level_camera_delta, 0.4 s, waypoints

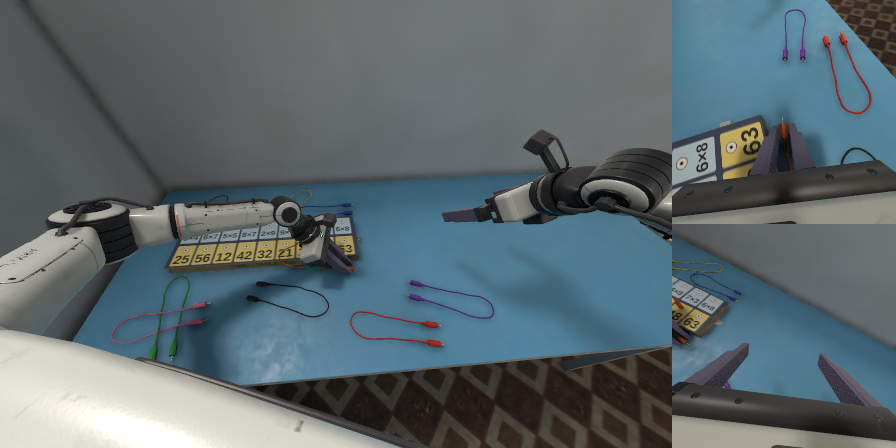R 322 360 381, -8 76 65, 93 -18 32, 128. L 31 568 343, 57 82 -6, -10 0 -99, 20. Base. Head 14 48. Camera 588, 0 74 67, 100 0 0

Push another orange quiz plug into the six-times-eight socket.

R500500500 L500493501501501501480 B500500500
